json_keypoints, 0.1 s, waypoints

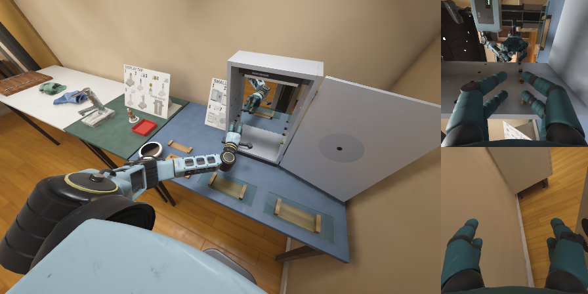R -76 -242 615, -89 -22 -40, -1 89 -46, 112, tips 19 -66 131, 19 66 131, -19 66 131, -19 -66 131. L 646 238 985, 97 24 -1, 0 -2 -100, 22, tips 19 19 131, 19 -19 131, -19 -19 131, -19 20 131. Base. Camera 121 30 1479, 56 33 -76, 50 -87 -1
{"right": {"points": [30.9, -215.7, 663.0, -75.0, -300.4, 644.7, -76.4, -183.3, 584.6], "thumb": [18.6, -65.9, 131.2], "index": [18.6, 65.7, 131.2], "middle": [-18.6, 65.7, 131.2], "ring": [-18.6, -65.7, 131.2]}, "left": {"points": [529.8, 209.1, 985.9, 646.2, 237.6, 964.3, 646.3, 238.3, 1005.9], "thumb": [18.6, 18.8, 131.4], "index": [18.6, -19.0, 131.3], "middle": [-18.6, -19.3, 131.1], "ring": [-18.6, 20.3, 131.2]}, "base": [0.0, 0.0, 0.000]}

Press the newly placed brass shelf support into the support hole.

{"right": {"points": [30.7, -213.6, 663.7, -75.2, -298.4, 646.0, -76.7, -181.6, 585.2]}, "left": {"points": [530.4, 221.8, 984.2, 646.6, 252.2, 964.1, 646.4, 252.4, 1005.1], "thumb": [18.7, 18.6, 131.5], "index": [18.6, -18.5, 131.3], "middle": [-18.6, -18.9, 131.4], "ring": [-18.6, 18.9, 131.3]}, "base": [0.0, 0.1, 0.000]}
